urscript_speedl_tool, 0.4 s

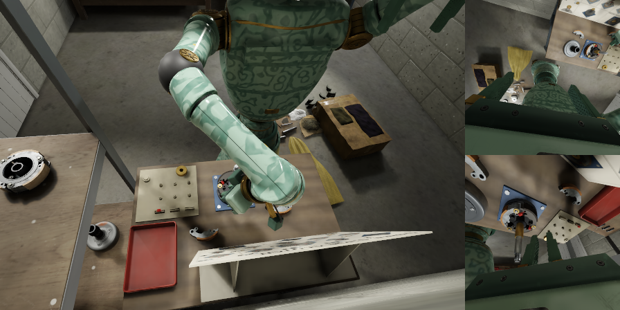R 25 535 246, -37 88 31, -64 -1 -77, 17. L 365 205 461, 0 100 -3, -99 -1 -14, 110. Base. Camera 1527, 5 83 56, 100 -6 0

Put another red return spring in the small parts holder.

speedl(in_tool([0.069, -0.090, 0.103, -0.13, 0.00, -0.25]), a=5) # right
rq_move(216) # right
speedl(in_tool([0.000, 0.000, 0.000, 0.00, 0.00, 0.00]), a=5) # left
rq_move(0) # left
set_base([0.000, 0.000, 0.000])
